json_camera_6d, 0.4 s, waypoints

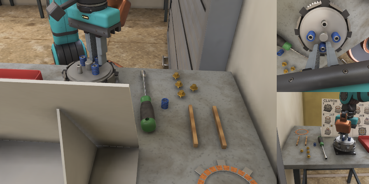R -96 -82 591, 0 79 61, -84 -33 43, 16. Camera 391, 0 -79 -61
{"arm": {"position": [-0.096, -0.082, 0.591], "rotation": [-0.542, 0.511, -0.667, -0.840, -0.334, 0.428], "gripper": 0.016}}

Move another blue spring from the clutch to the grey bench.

{"arm": {"position": [-0.096, -0.104, 0.574], "rotation": [-0.543, 0.510, -0.668, -0.840, -0.333, 0.429], "gripper": 0.000}}
